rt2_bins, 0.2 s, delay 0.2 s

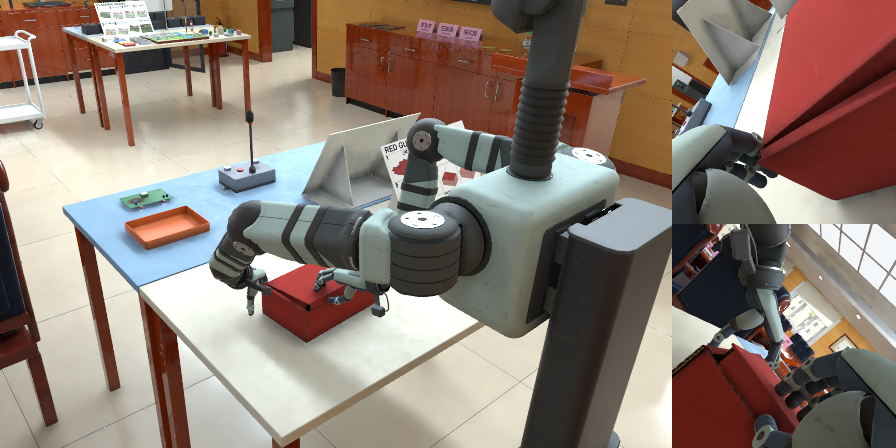R 469 36 869, 50 24 -83, 76 34 55, 26, tips 19 34 98, 18 72 105, 3 73 105, -11 68 102. L 616 137 829, 9 -12 -99, -56 81 -15, 70, tips 13 2 104, 17 -81 105, 3 -81 105, -10 -81 103. Base. Camera -387 771 1629, 67 -59 -45, -65 -76 2

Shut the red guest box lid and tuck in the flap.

0 126 128 134 128 128 128 24 128 120 127 128 132 128 128 133 128 128 134 128 128 128 128 128 128 128 34 128 128 128 128 128 128 128 128 128 128 128 128 128 128 128
